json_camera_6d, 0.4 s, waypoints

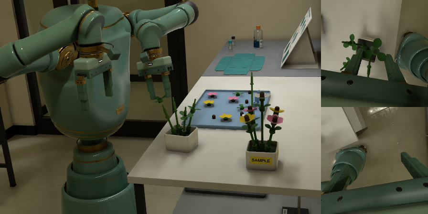R -173 -23 1246, 8 94 33, -42 33 -85, 110. L 0 -40 1513, 20 97 11, -85 12 52, 48. Base. Camera 1457, -8 -94 -33
{"right": {"position": [-0.173, -0.023, 1.246], "rotation": [0.903, 0.073, -0.423, -0.422, 0.328, -0.845], "gripper": 0.110}, "left": {"position": [0.000, -0.040, 1.513], "rotation": [-0.491, 0.193, -0.850, -0.849, 0.115, 0.516], "gripper": 0.048}, "base": [0.000, 0.000, 0.000]}

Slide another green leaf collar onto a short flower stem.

{"right": {"position": [-0.173, -0.023, 1.246], "rotation": [0.903, 0.072, -0.423, -0.422, 0.328, -0.845], "gripper": 0.110}, "left": {"position": [0.005, -0.028, 1.518], "rotation": [-0.493, 0.203, -0.846, -0.842, 0.134, 0.523], "gripper": 0.038}, "base": [0.000, 0.000, 0.000]}
